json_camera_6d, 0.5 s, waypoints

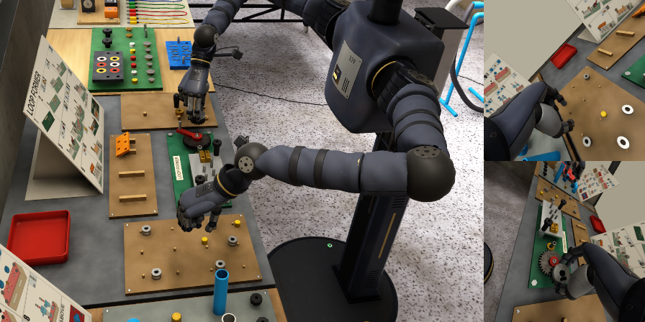R -131 -143 1507, -7 79 61, -26 58 -78, 37, tips 15 20 124, 24 71 125, 7 72 125, -10 42 56, -22 41 51. L -96 142 1093, -7 80 60, 100 4 6, 19, tips 15 -23 124, 15 -71 126, 6 -44 74, -10 -41 66, -22 -39 60. Base. Camera 890, 8 -79 -60
{"right": {"position": [-0.131, -0.143, 1.507], "rotation": [0.962, 0.217, -0.163, -0.261, 0.575, -0.775], "gripper": 0.037, "thumb": [0.015, 0.020, 0.124], "index": [0.024, 0.071, 0.125], "middle": [0.007, 0.072, 0.125], "ring": [-0.010, 0.042, 0.056], "little": [-0.022, 0.041, 0.051]}, "left": {"position": [-0.096, 0.142, 1.093], "rotation": [-0.022, -0.604, 0.797, 0.997, 0.044, 0.061], "gripper": 0.019, "thumb": [0.015, -0.023, 0.124], "index": [0.015, -0.071, 0.126], "middle": [0.006, -0.044, 0.074], "ring": [-0.010, -0.041, 0.066], "little": [-0.022, -0.039, 0.060]}, "base": [0.000, 0.000, 0.000]}

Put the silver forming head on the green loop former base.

{"right": {"position": [-0.123, -0.116, 1.472], "rotation": [0.636, 0.505, -0.584, -0.768, 0.339, -0.543], "gripper": 0.022, "thumb": [0.017, 0.038, 0.120], "index": [0.023, 0.063, 0.123], "middle": [0.006, 0.064, 0.122], "ring": [-0.011, 0.042, 0.056], "little": [-0.021, 0.041, 0.051]}, "left": {"position": [-0.096, 0.142, 1.093], "rotation": [-0.022, -0.604, 0.797, 0.997, 0.044, 0.061], "gripper": 0.019, "thumb": [0.015, -0.023, 0.124], "index": [0.015, -0.071, 0.125], "middle": [0.006, -0.044, 0.074], "ring": [-0.010, -0.040, 0.066], "little": [-0.021, -0.039, 0.060]}, "base": [0.000, 0.000, 0.000]}
